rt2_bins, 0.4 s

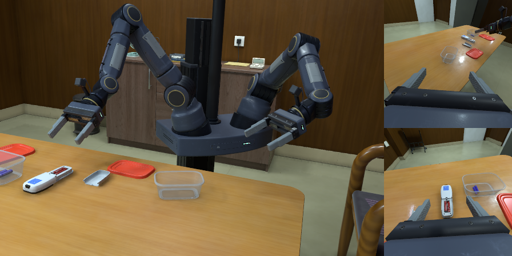R 301 -670 110, 56 -66 -50, -76 -65 0, 90. L 570 -178 140, -3 -91 -41, -100 3 0, 108. Camera 1350 -780 468, -85 42 -30, 43 90 5

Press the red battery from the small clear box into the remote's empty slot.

1 128 128 128 128 128 128 46 128 128 128 128 128 128 5
